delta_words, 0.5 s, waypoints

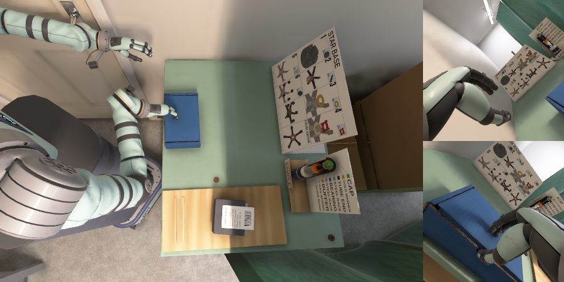R -118 848 338, 18 98 1, 98 -18 5, 36, tips 13 15 104, 17 63 105, 3 65 106. L -192 710 508, 67 74 -1, -74 67 1, 43, tips 12 -11 104, 18 -67 106, 4 -67 105. Base. Camera 930, 6 96 27, 100 -7 0

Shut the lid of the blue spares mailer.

R down 8 tipleft 5 open 8t500496501i500505501m500504499 L right 0 tipaway 0 close 1t500500501i500500500m500500500 B500500500
